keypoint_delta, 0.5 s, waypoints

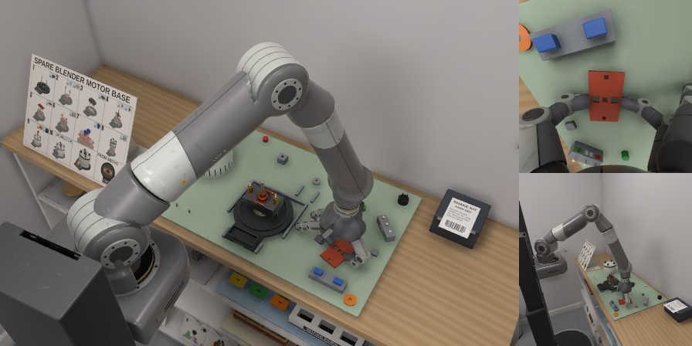R 187 1182 821, 0 100 0, -66 0 75, 48, tips 0 -37 159, 30 125 157, 0 34 161, -30 124 157. Base. Camera 1197, -2 73 68, 100 2 0

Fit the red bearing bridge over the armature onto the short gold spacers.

R500501500489500512510500489t500503499i500489509m500495498r500490508 B500500500
